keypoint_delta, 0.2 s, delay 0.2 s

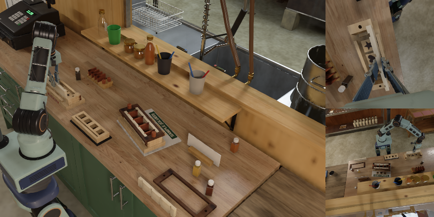R -556 1088 1609, 1 100 0, -73 1 -68, 13. Base. Camera 2103, 3 61 79, 100 -4 0

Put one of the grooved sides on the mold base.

R500512499490499492510499510 B500500500
